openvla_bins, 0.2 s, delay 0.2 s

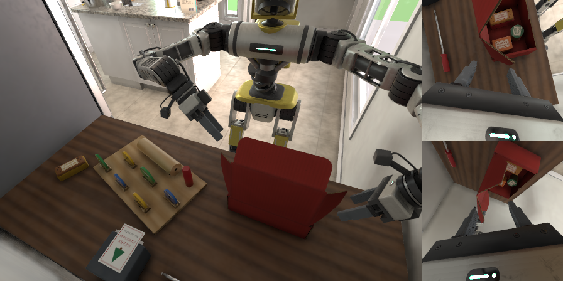R 19 -24 612, 65 73 19, 6 -31 95, 68. L 324 154 516, -41 47 78, 74 -33 59, 68. Base. Camera 1519, -6 -70 -71

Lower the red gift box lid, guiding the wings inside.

125 147 133 144 115 141 158 128 128 128 128 128 128 158 128 128 128
